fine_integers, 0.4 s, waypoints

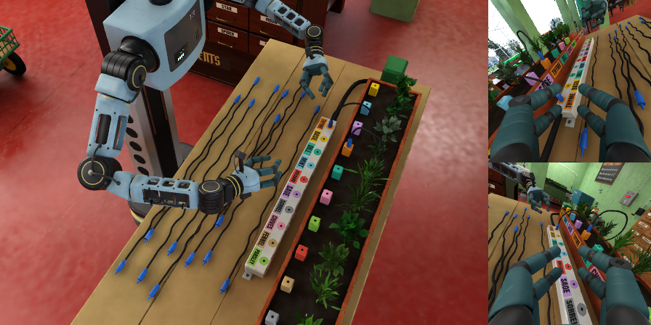R 497 -204 162, 40 88 -25, 88 -28 39, 24, tips 19 -20 131, 19 20 131, -19 20 131, -19 -20 131. L 495 179 110, 40 -88 -26, -87 -28 -41, 23, tips 18 20 131, 19 -20 131, -19 -20 131, -19 20 131. Base. Camera 753 -911 1202, -26 53 -81, 90 43 0
49713,-20389,16161,-15545,-15463,-15795,2376,1854,-2007,13076,1857,1990,13084,-1857,1977,13071,-1857,-1987,13071,49484,17858,11026,15520,-15686,15924,2315,1834,1978,13144,1857,-1957,13102,-1857,-1952,13103,-1857,1958,13127,0,0,0

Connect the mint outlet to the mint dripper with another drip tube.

45515,-30559,12467,-17819,-19429,-11023,2397,1854,-2045,13084,1857,2028,13093,-1857,1995,13121,-1857,-2032,13079,44691,18450,10692,17221,-19957,11103,2278,1835,1972,13147,1857,-1925,13093,-1857,-1944,13108,-1857,1947,13131,16,-4,1
